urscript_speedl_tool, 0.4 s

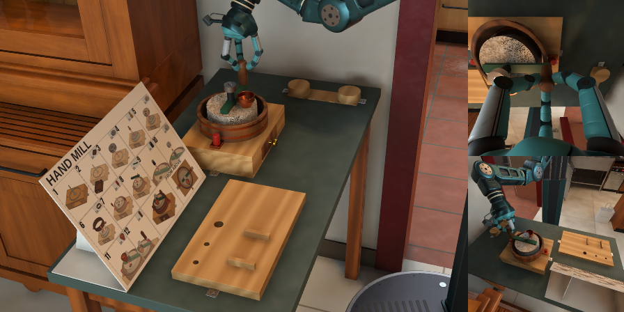R -24 779 1556, 1 100 1, 78 -1 62, 21, tips 0 -18 150, 17 10 151, -16 9 150. Base. Camera 1785, -3 57 82, 100 6 0

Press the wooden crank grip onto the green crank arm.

speedl(in_tool([0.000, 0.000, 0.000, 0.00, 0.00, 0.00]), a=5)
rq_move(247)
set_thumb([0.000, -0.074, 0.064])
set_index([0.079, 0.046, 0.104])
set_middle([-0.077, 0.046, 0.105])
set_base([0.000, 0.000, 0.000])
